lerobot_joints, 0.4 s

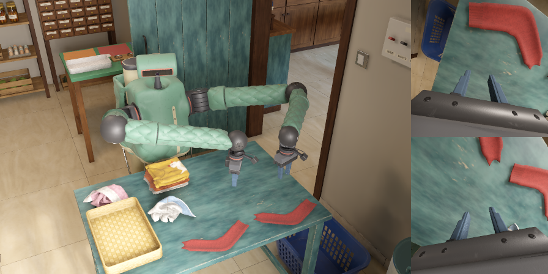R joints 119 19 -110 97 -64 78 21, 740 67 139, -1 -1 -100, 76 -65 0, 43. L joints 107 51 -98 99 101 -93 -122, 797 297 123, -1 0 -100, 18 -98 0, 40. Torso joints 448. Base. Camera 1937 -736 1282, -74 40 -54, 48 87 -1
{"right_j1.pos": 119.4, "right_j2.pos": 19.1, "right_j3.pos": -110.1, "right_j4.pos": 97.2, "right_j5.pos": -63.6, "right_j6.pos": 78.1, "right_j7.pos": 20.7, "right_grip.pos": 39, "left_j1.pos": 107.3, "left_j2.pos": 50.8, "left_j3.pos": -98.1, "left_j4.pos": 99.1, "left_j5.pos": 101.3, "left_j6.pos": -93.4, "left_j7.pos": -121.6, "left_grip.pos": 36, "t1.pos": 447.6, "forward.pos": 0.0, "left.pos": 0.0, "turn_left.pos": 0.0}

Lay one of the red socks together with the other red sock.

{"right_j1.pos": 119.7, "right_j2.pos": 16.8, "right_j3.pos": -112.7, "right_j4.pos": 93.0, "right_j5.pos": -61.9, "right_j6.pos": 76.5, "right_j7.pos": 34.4, "right_grip.pos": 39, "left_j1.pos": 106.4, "left_j2.pos": 50.0, "left_j3.pos": -98.3, "left_j4.pos": 95.5, "left_j5.pos": 100.2, "left_j6.pos": -93.2, "left_j7.pos": -123.0, "left_grip.pos": 36, "t1.pos": 447.9, "forward.pos": 0.1, "left.pos": 0.0, "turn_left.pos": 0.0}
